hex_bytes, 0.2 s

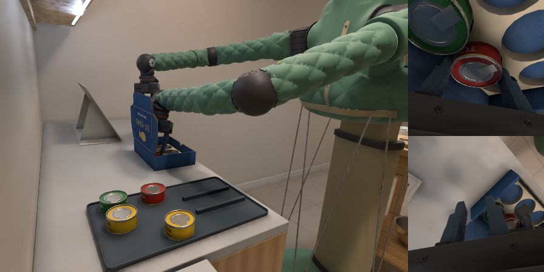R -255 182 1160, 6 99 -10, 100 -7 -6, 28. L -186 313 960, -10 92 -39, 97 0 -23, 64. Base. Camera 1204, 1 25 97, 100 -5 0

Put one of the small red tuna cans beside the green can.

7F7801800800800800BE780C8088467F2845804810800800800
